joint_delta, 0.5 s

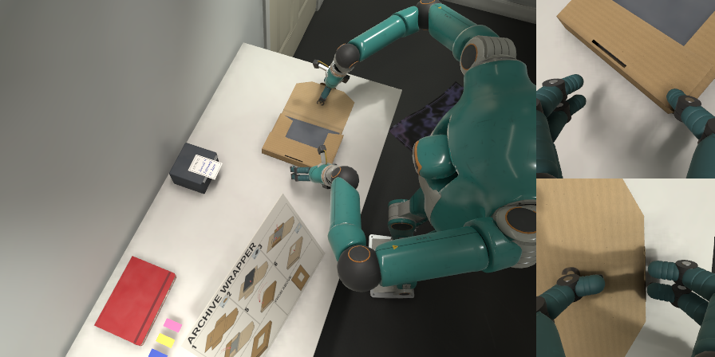R joints 23 68 -24 115 49 -88 148, 402 -409 13, 19 -21 -96, -32 -94 14, 39, tips 0 -28 128, 12 28 130, -12 28 130. L joints 93 39 -99 110 -141 39 -44, 449 -66 53, 36 -51 -78, -92 -35 -19, 85, tips 0 52 146, 12 -50 147, -12 -50 146. Torso joints 468. Base. Camera 509 551 1239, 5 -44 -90, -100 -8 -2

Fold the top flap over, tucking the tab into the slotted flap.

R229566705590564754506513t500493504i500506504m500506504 L492491498497477519505503t500503501i500500500m500500500 B500500500
